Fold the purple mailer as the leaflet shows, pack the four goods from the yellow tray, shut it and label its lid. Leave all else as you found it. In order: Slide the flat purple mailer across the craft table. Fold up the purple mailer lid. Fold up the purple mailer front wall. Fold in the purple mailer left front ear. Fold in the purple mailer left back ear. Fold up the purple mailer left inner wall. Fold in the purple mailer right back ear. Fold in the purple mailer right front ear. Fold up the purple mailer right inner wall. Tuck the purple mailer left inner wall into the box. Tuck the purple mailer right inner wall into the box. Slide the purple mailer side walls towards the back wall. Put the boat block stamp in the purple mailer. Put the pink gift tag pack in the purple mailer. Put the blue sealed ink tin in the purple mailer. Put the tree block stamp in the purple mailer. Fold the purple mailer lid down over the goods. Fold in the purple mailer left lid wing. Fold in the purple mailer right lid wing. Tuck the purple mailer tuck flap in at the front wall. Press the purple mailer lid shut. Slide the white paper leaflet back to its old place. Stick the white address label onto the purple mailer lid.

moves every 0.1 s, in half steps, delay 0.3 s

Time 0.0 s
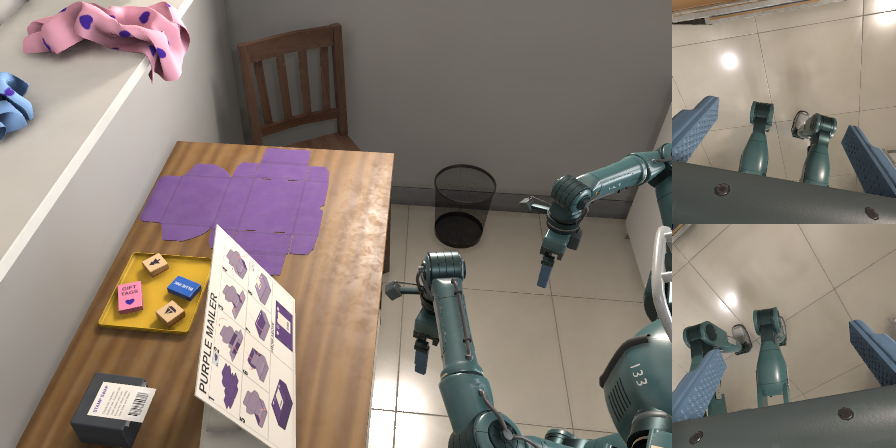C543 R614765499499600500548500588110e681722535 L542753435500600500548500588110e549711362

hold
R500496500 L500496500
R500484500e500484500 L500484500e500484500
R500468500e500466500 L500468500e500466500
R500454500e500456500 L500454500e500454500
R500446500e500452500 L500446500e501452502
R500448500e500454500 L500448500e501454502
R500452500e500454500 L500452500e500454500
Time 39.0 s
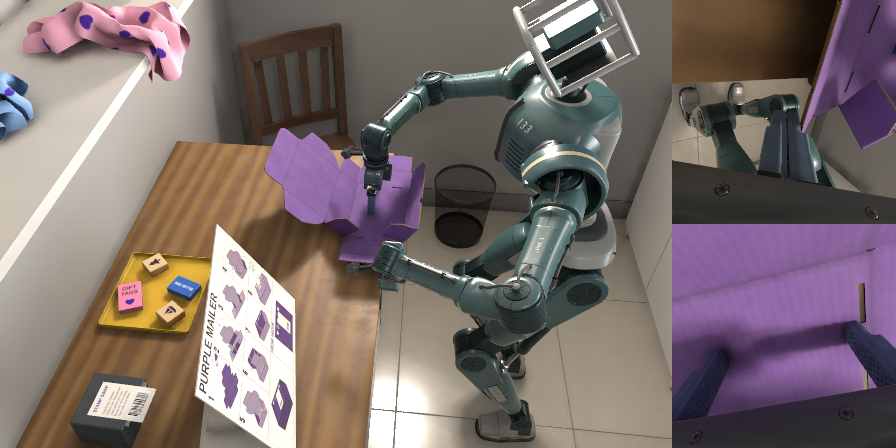C543 R521795595499600501517499599105e564743657 L530786520510579560514439578000e579725440

L479450576500496506500
L483468582498496506500
L487484588494496504500
L491492592492496504500e436488556
L491494586492496504500
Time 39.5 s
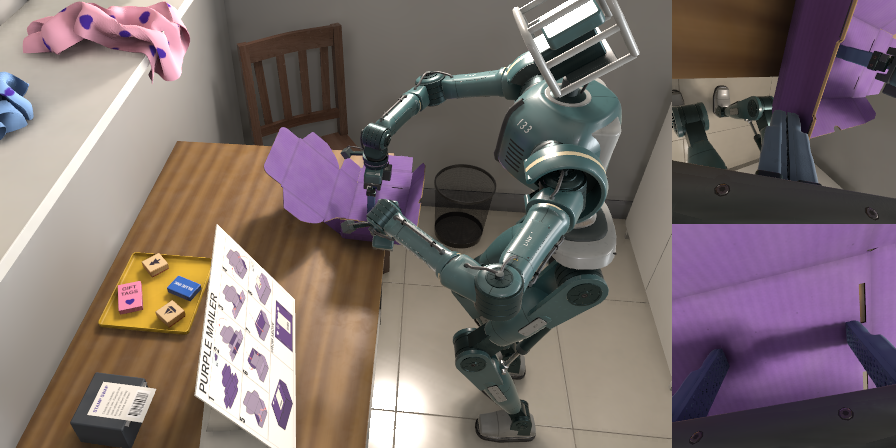C543 R521795595498600501518499598104e564743657 L526769537507579560514439578000e569723446

L492496554
L494498514
L490490472
L484478446498500500500
L482460450484502500500
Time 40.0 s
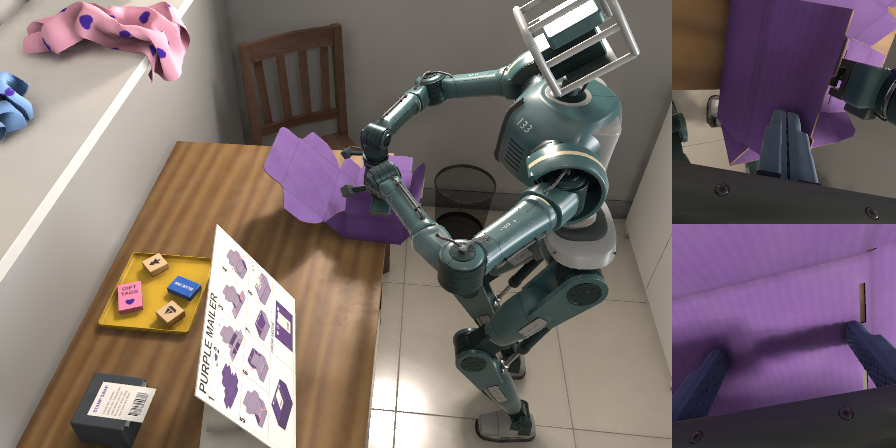C543 R521795595499600501518499598104e564743657 L524766558503583556514445582000e554721459

R508530500 L484450474474504498514
R506496500498498496500 L490468516478504498500
R502456502498498496486 L496496550490502498527
R498422508 L498512564494500500500e462488552
R500414516498498500476e496456520 L500516560494500500523
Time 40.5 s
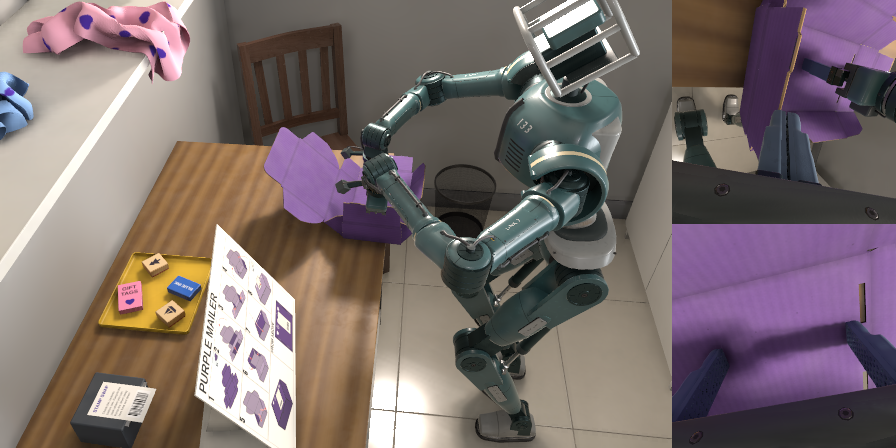C543 R521795595499600501518499598104e564743657 L521758549503588547515453587000e555716458

R502420520498500500500 L498520550488500500500
R500426522496500500480 L496524538482500502519
R496442530490500502500 L494530528476500502500
R490460540480500504481 L494530522474500502518
R484480552470500504500 L494532520472500502500
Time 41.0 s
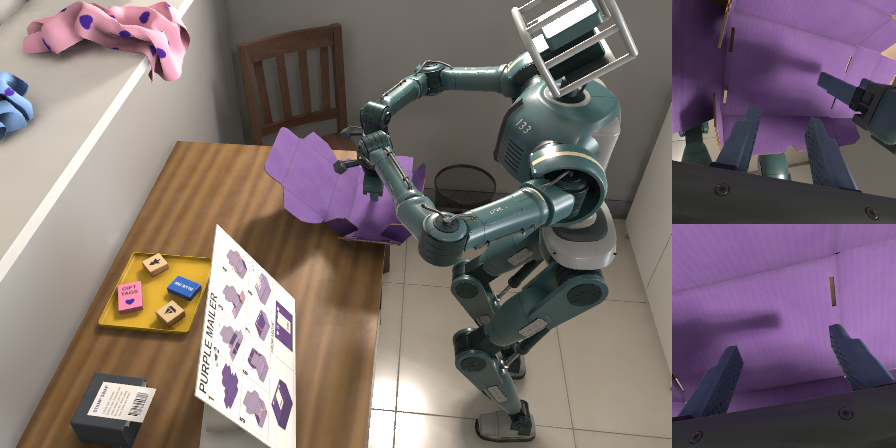C543 R521778598500600500517500598076e563735660 L520760563504592539516461591042e546713472

R480492560464500504481 L494532518470500504519
R476498566460500506500 L494536516470502504500
R476500566458500508481 L494544514472502502517
R476498564460500508500 L498564514480500500500
R476498564460502506483 L500586512488500500513
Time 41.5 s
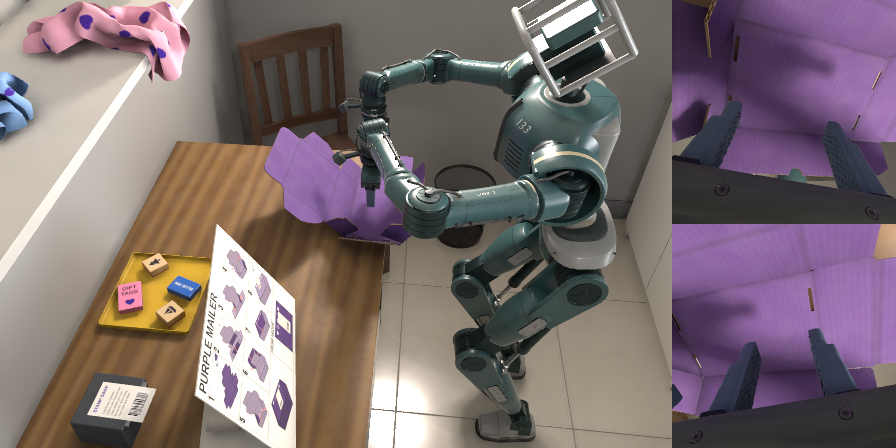C543 R518769609497598480517521596039e572734673 L519767569501599516516484597077e540710488

R474500566458502506500 L500602510
R470506570460500506488 L500604510e498548520
R456524570468500506500 L502576506
R440546566478500504500 L502544502
R430564556488500502500 L502528500
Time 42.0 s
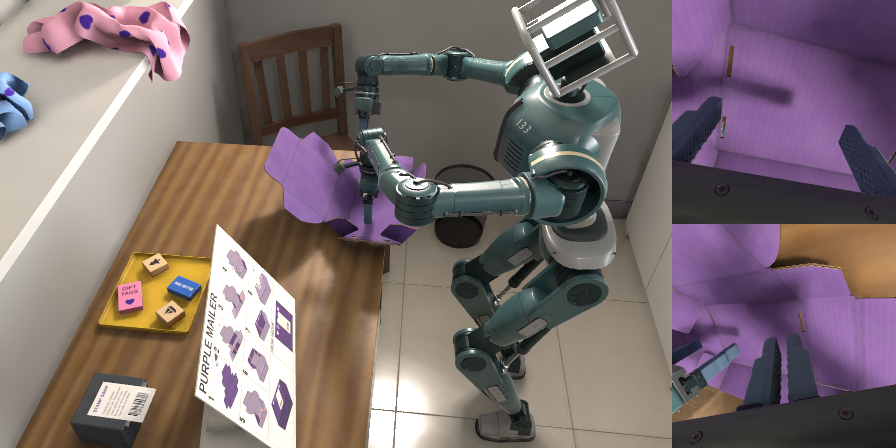C543 R512768626491582444515557581007e587739684 L518786572500600500517500598104e537717501

R432568546 L504530500
R456548526 L504532500
R482520508
R494506500
hold
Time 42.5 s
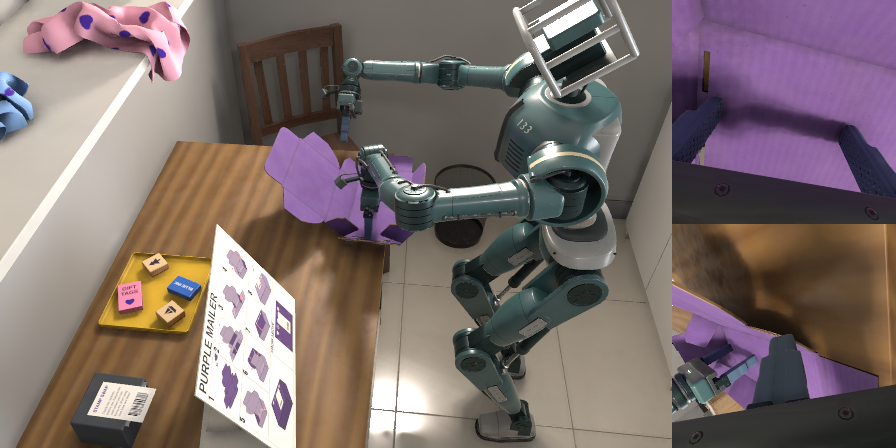C543 R498779643488570429512572569000e580744677 L518796573499600500517500598104e537722503

hold
hold
hold
R498524476e504506498
R498548452500502500500
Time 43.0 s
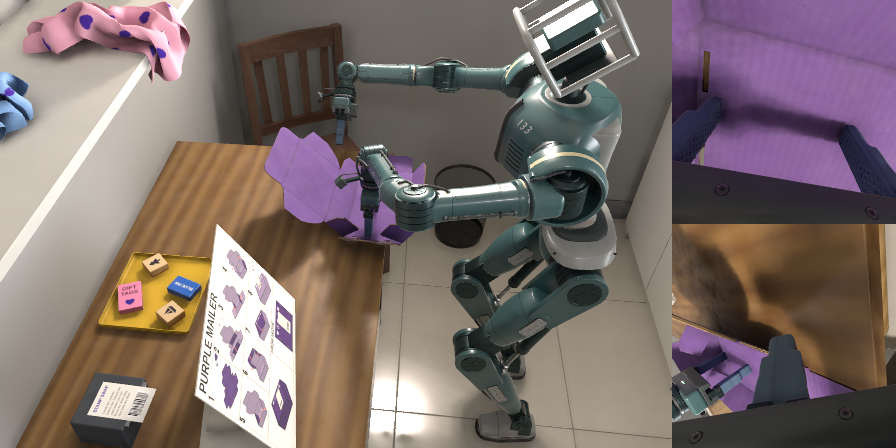C543 R496782644488570430512571569000e578744675 L518796573499600500517500598104e537722503

R496560438
R496554444
R498534464
R504512488
R528490498
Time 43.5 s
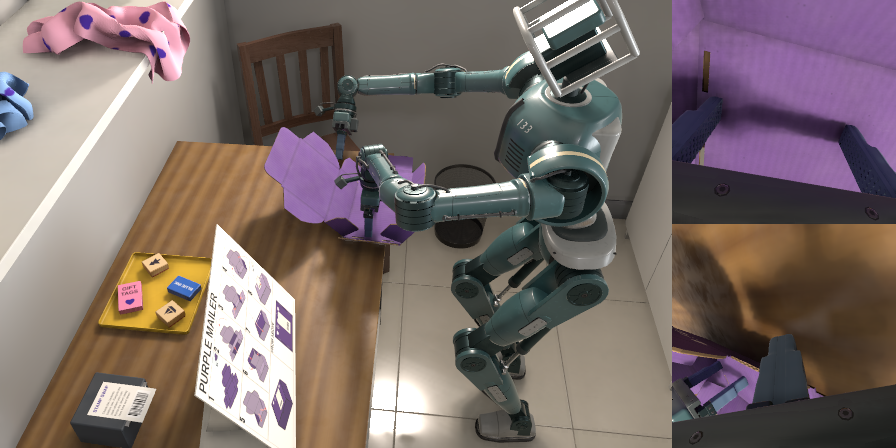C543 R496791634487571430513571569000e578747673 L518796573499600500517500598104e537722503

R556476492
R562464476502504502500
R550460458504506504500
R538468438508510510500e538486534
R531484428514516516500 L504532500
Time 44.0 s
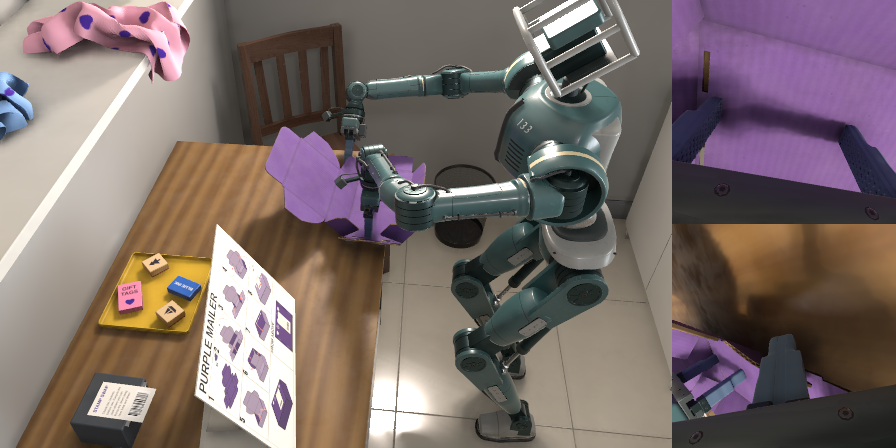C543 R504790629486571431513571570000e584750677 L518796573499600500517500598104e537722503

R521500426516520520500
R511514424516520522500
R489522426516520522500
R474522436514516520500
R476512460508510512500
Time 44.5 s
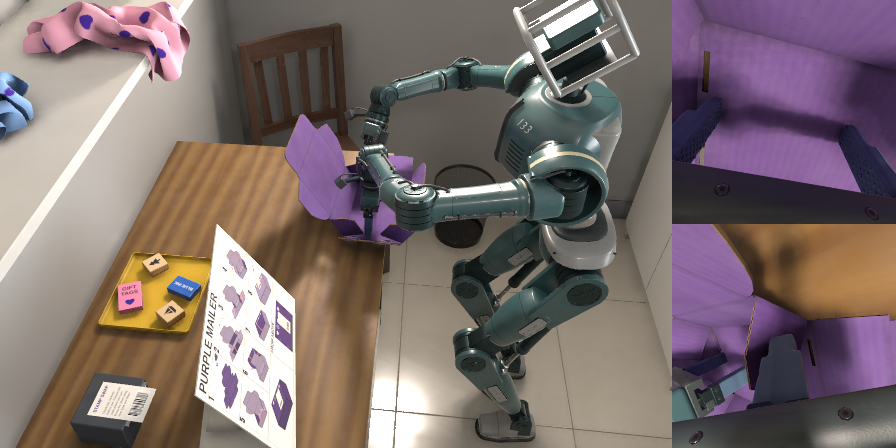C543 R512784613467575443514563576000e594748685 L518796573499600500517500598104e537722503

R488502494500502502500
R496478538492492488500
R499452574486484480500
R491426580484482480500
R488418568486486484500
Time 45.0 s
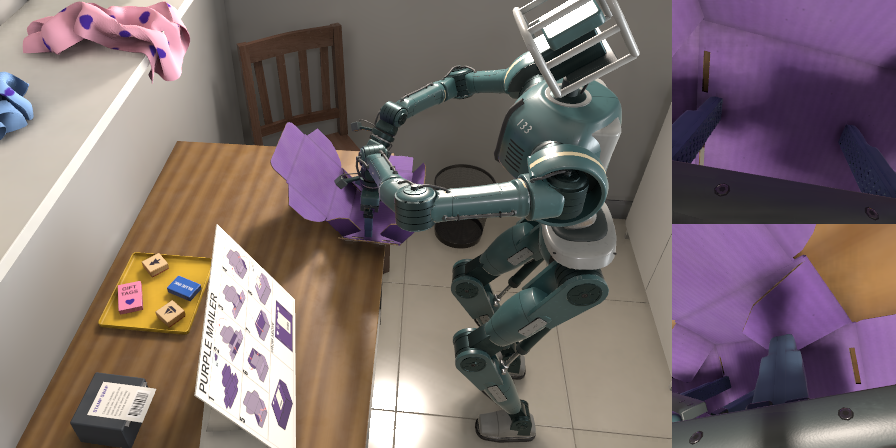C543 R509787603455575452515559579000e590752680 L518796573499600500517500598104e537722503

R526436550490488488500
R576462537494490490500
R610484527494490490500
R616494523492490490500
R620500521492490490500
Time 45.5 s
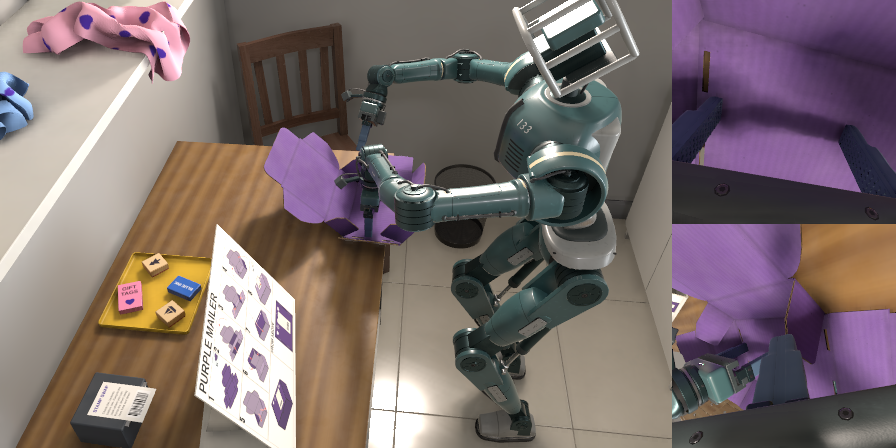C543 R514769620473574438514566574000e593743686 L518796573499600500517500598104e537722503

R618504521494490490500
R618518521494492490500
R612534521496494492500
R604552521
R592562517
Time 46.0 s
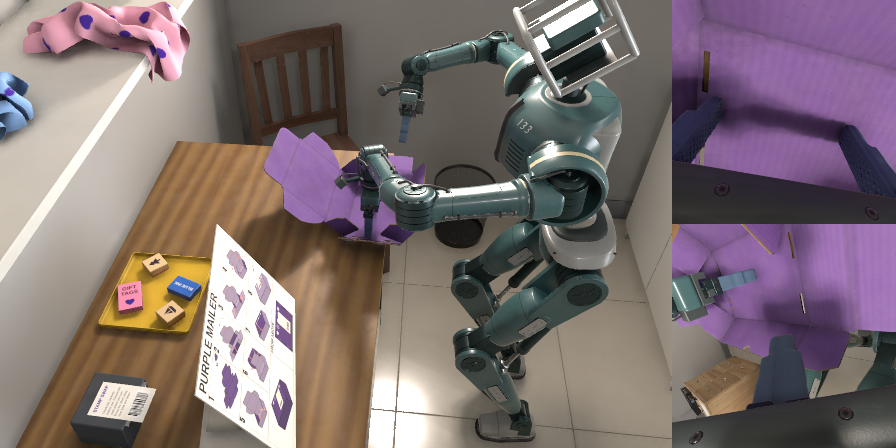C543 R545768626484572432513570570000e618733697 L518796573499600500517500598104e537722503

R550562490500498498500
R506560458 L504532500500500498500
R484558442
R482554446
R486534466
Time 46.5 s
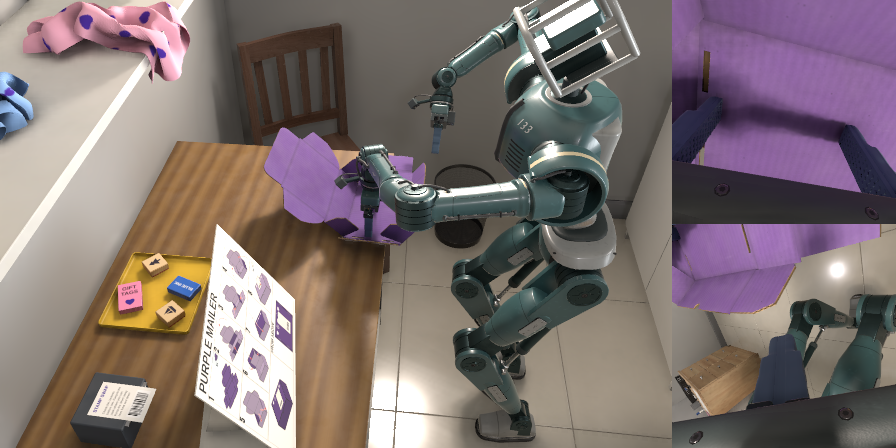C543 R566782627487571431513571570000e636714699 L518796573499600500517500598104e537722503

R488512488
R466494508e482508498
R438484514
R424478501
R428478481502500500500
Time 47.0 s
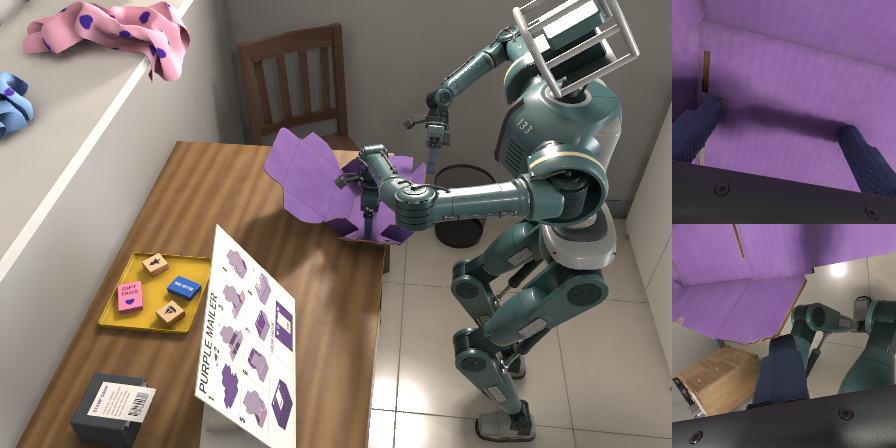C543 R563790618487571431513570570000e628730699 L518796573499600500517500598104e537722503

R432484462506502498500
R436494452510502498500
R448506444512500498500
R462514438514500498500
R490518436512500498500
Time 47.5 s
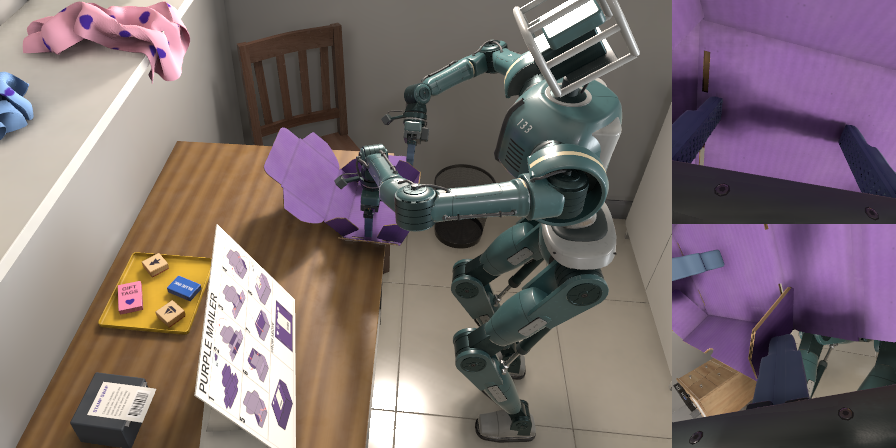C543 R545785614488573433514568572000e615739695 L518796573499600500517500598104e537722503

R510516440510502498500
R514510462
R506500492502500500500
R498472536494500502500
R498442568488500502500
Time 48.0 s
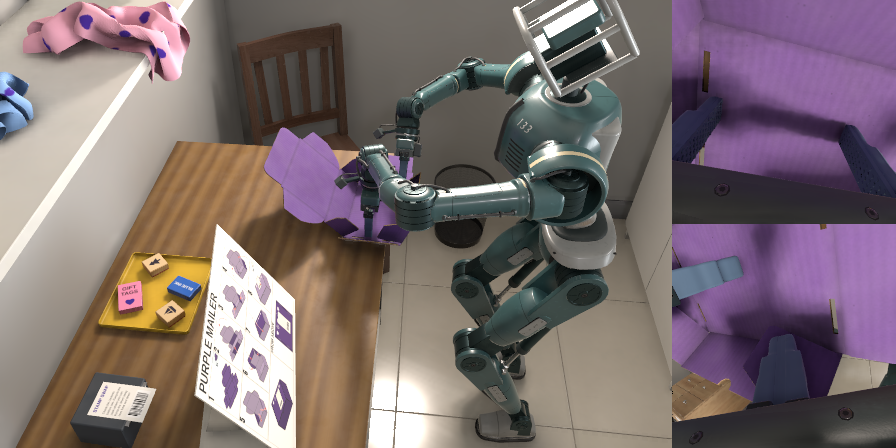C543 R541788598489581442515559579000e599748687 L518796573499600500517500598104e537722503

R506416572488500500500
R514410558492498500500
R510438534
R502478512
hold
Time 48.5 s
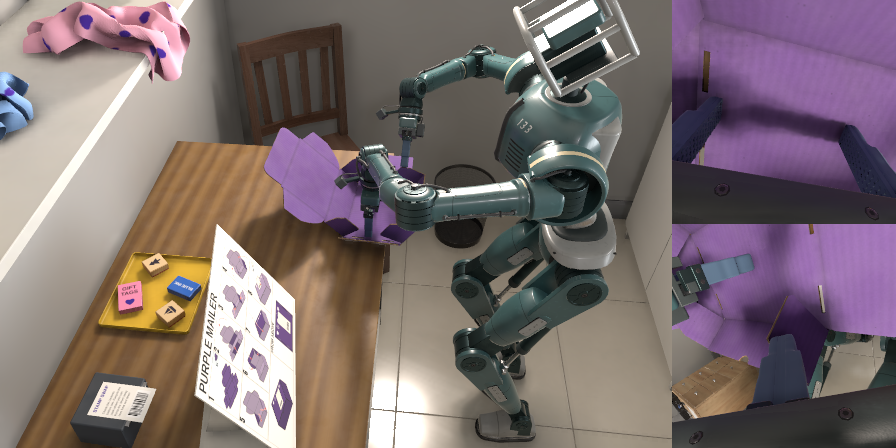C543 R543774610488576437514564575000e606741692 L518796573499600500517500598104e537722503

hold
hold
hold
R506520544
R519536586502500500500
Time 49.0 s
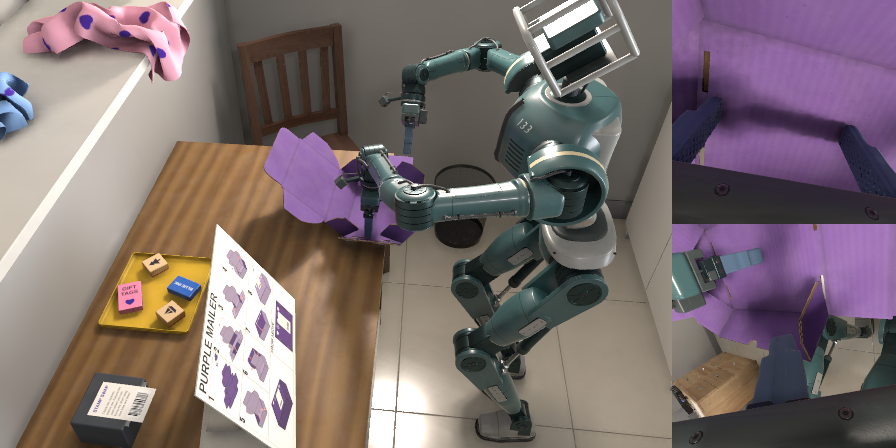C543 R544768613488576436514565575000e609737695 L518796573499600500517500598104e537722503

R525542606504502498500
R523540602504500498500
R521542604506500498500
R521544602
R517562582504500500500
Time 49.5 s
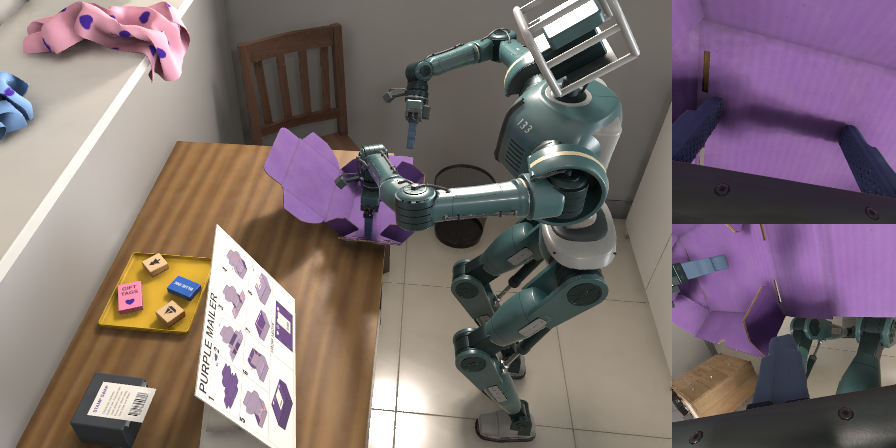C543 R548775629488577437515564575000e620731698 L518796573499600500517500598104e537722503

R512584558
R506600526
R500604506502500498500
R498568496
R496526494
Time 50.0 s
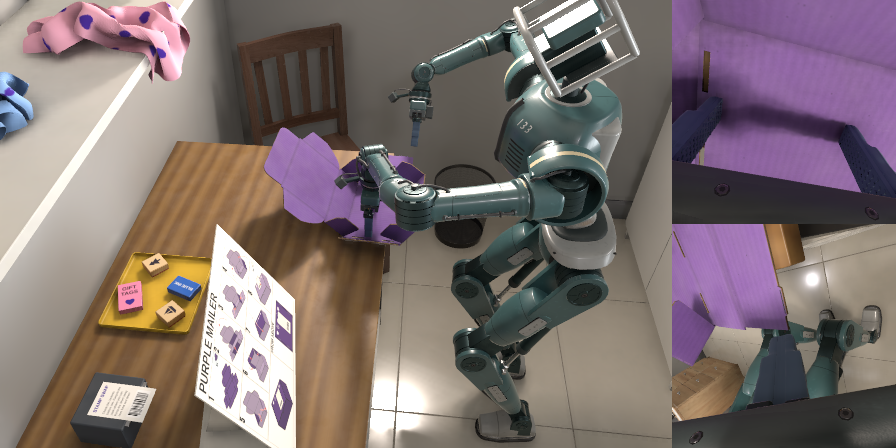C543 R554791650488578439514562577000e630724699 L518796573499600500517500598104e537722503

R492500482
R488492468
R488474470
R490454480
R490438482
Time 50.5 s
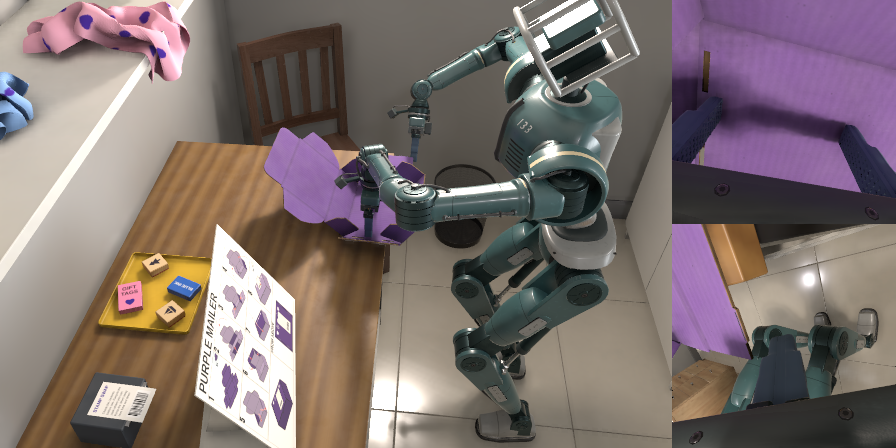C543 R553802647489579440515561578000e627730698 L518796573499600500517500598104e537722503

R484428470
R478426460e484494500
R472426458498500500500e474500498
R464428452
R458434446498502502500
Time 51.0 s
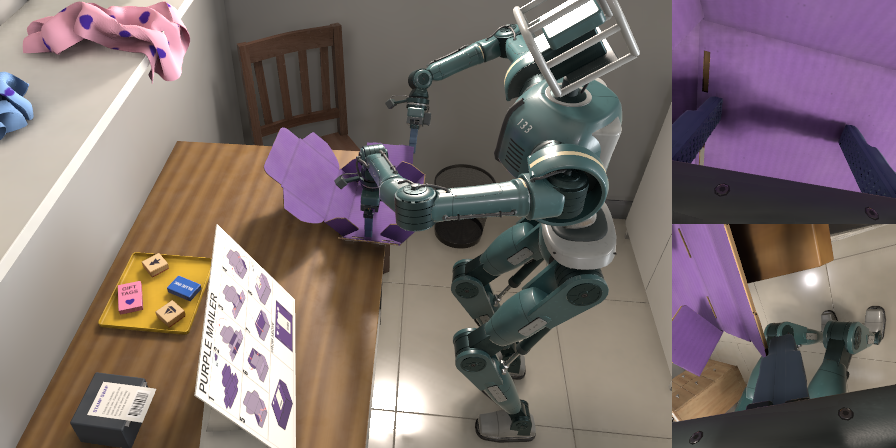C543 R550788641489579440515561578000e627728699 L518796573499600500517500598104e537722503

R454444438500504504500
R454452434500504504500
R458468428504504504500
R459484422506504502500
R461492418508504502500
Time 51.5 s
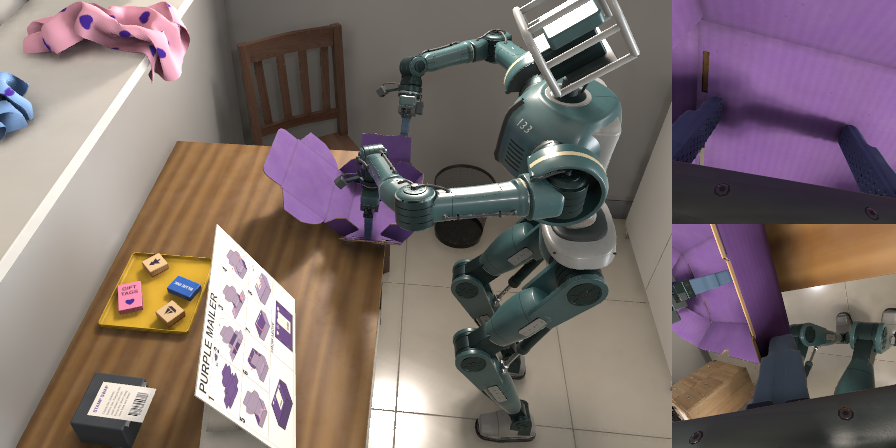C543 R541770627486579441515561578000e617732697 L518796573499600500516500599104e537722503

R463494422508502502500
R476498450
R490498488
R498490530500502500500
R500478556502500500500
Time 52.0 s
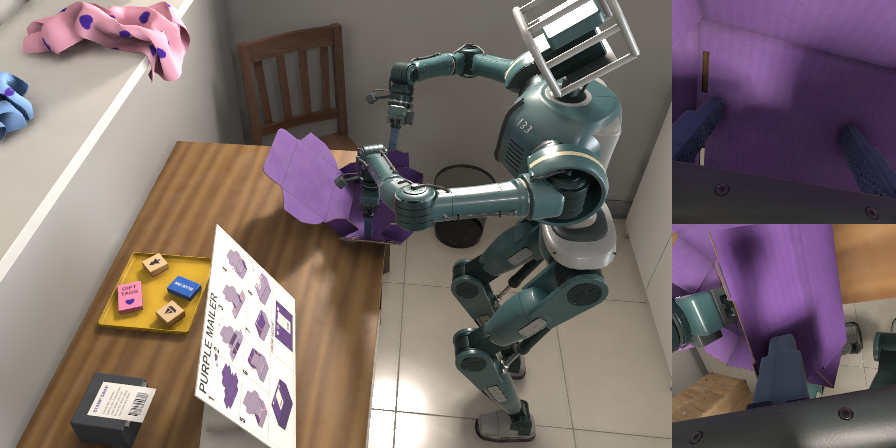C543 R532765607484583446515556582000e596739689 L518796573499600500516500599104e537722503

R498460554514498494500
R494450534526494490516
R488466512524474496500
R484492500518452506531
R482508496512442510500e462494476
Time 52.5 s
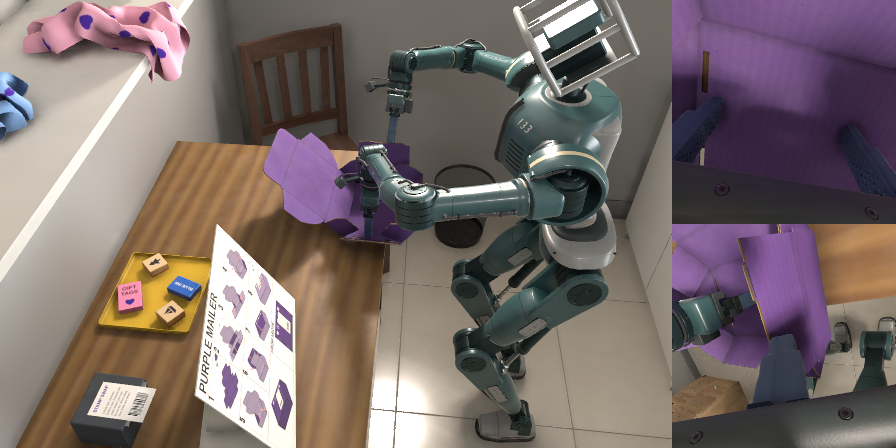C543 R532759616486587452516550585000e596736690 L518796573499600500516500599104e537722503

R480508496510440510528
R482508496510440510500
R482508496512440510526
R482510496512442512500
R482512498510440512523
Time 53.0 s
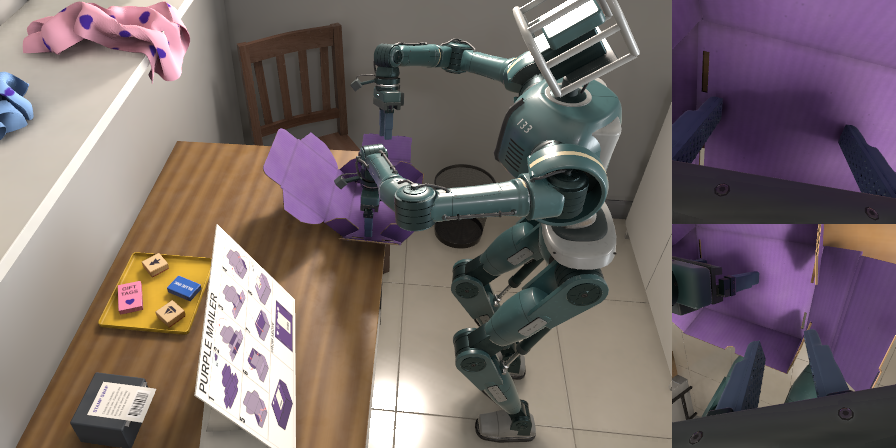C543 R529756616499593462473536589041e584733684 L518796573499600500516500599104e537722503

R484518498510440510500
R484520498510440510522
R486528500510440512500
R490538504510442512523
R496548504510442512500
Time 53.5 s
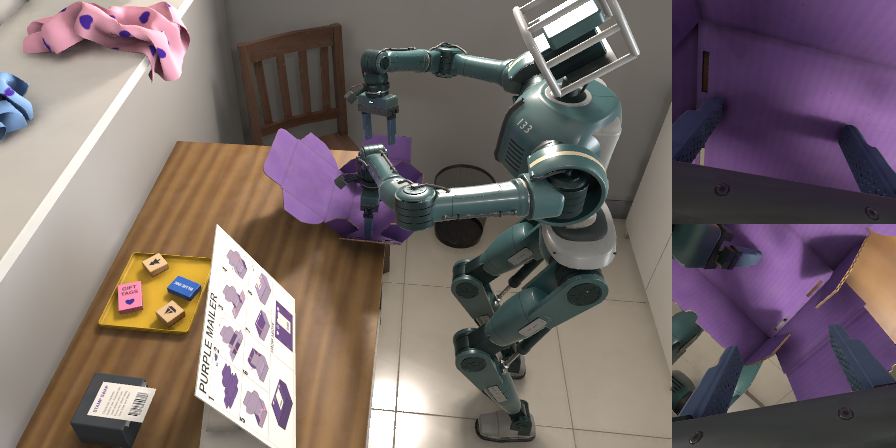C543 R525759615508596474427523564081e576732677 L518796573499600500516500599104e537722503

R496548504510444510500
R496532502508464506500
hold
hold
hold
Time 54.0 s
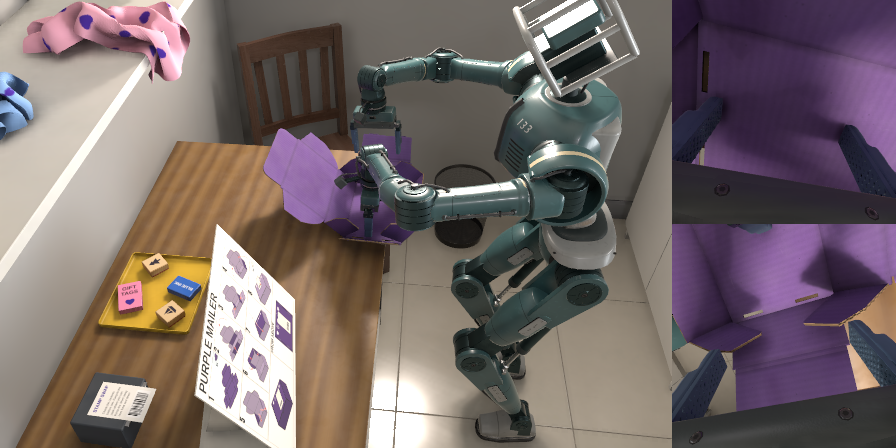C543 R524769616509599488403511520109e573734673 L518796573499600500516500599104e537722503

R494518502498498500500
R494532502e504508502
R506532498500498500500e508504508
R518520494502498504497e512504512
R524524492502498510500
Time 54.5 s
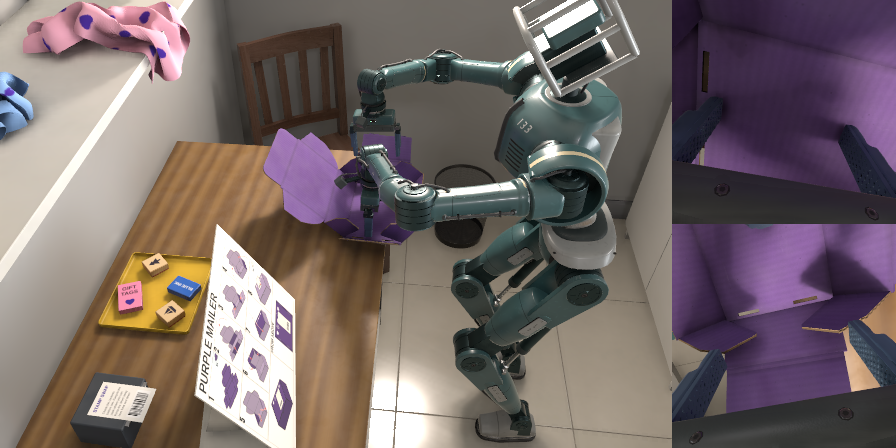C543 R523772616508599488402510517109e573735673 L518796573499600500516500599104e537722503

R522528492502500514486
R514526490
R508522490500500500483
R504526488
R502526490500500498485
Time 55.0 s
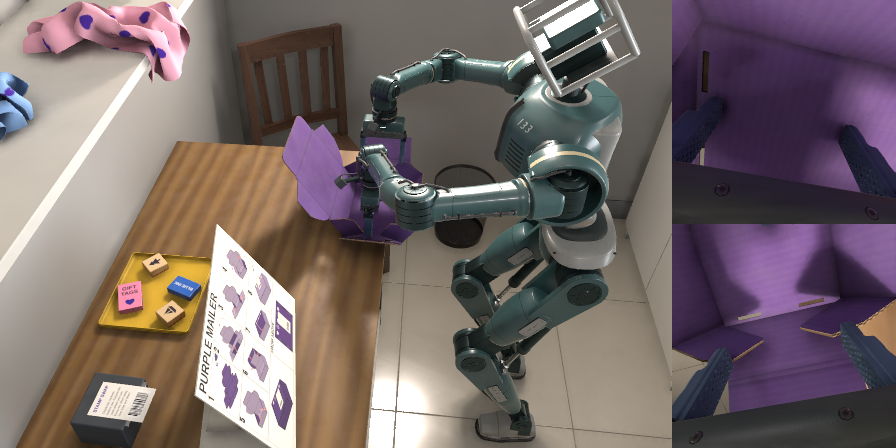C543 R527775615498599490401499517091e577736676 L518796573499600500516500599104e537722503

R502530488
R502528488500500500486
R502532488
R502532488498502498487
R502538486
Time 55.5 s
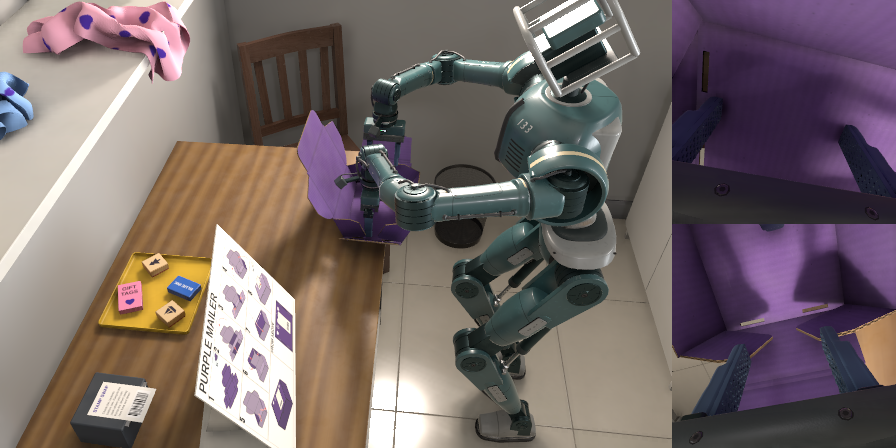C543 R528776612498600491401500516057e576737675 L518796573499600500516500599104e537722503

R502534486500500498500
R504534492
hold
hold
L506498498
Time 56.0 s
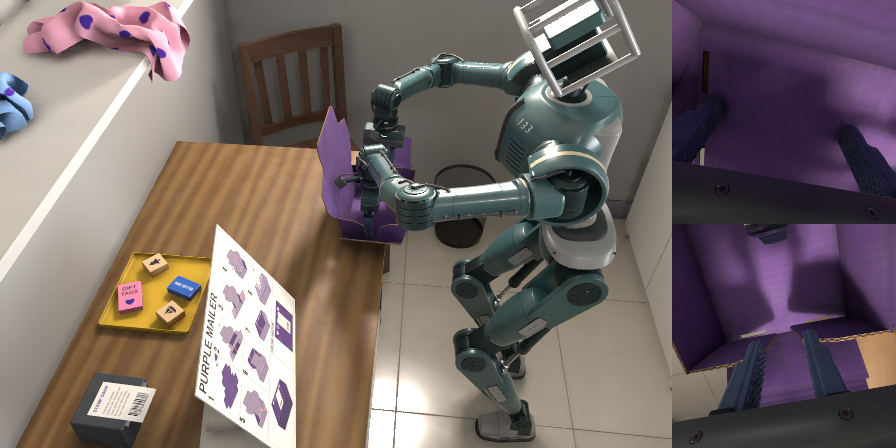C543 R527778609497599490401498516034e575738674 L518796573499600500516500599104e537722503

L506466498500502498485
R506532502 L500434498
L498422496500500500472
L496424494500500498500e502458488
L498428494500502498475e504456486
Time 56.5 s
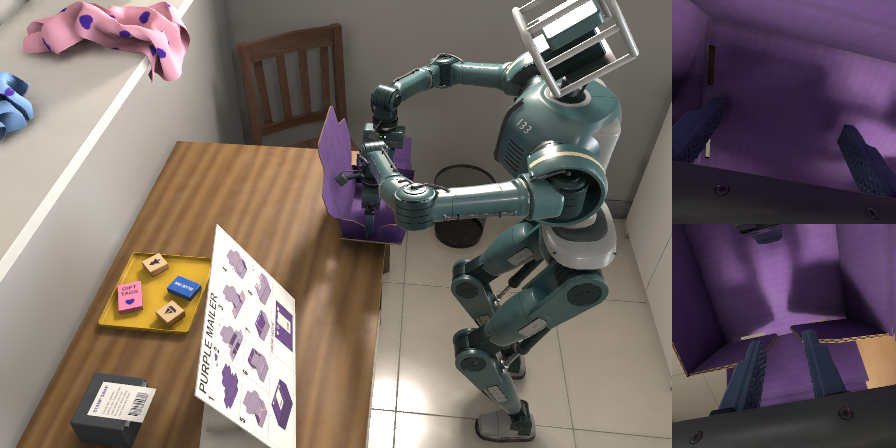C543 R527779609497599490401498516034e575739674 L519791573499600500517500599097e537721502

L496430486504500500500
L496440474508498502478
L492454450516498504500
L489468426526498506479
L485476408532496506500
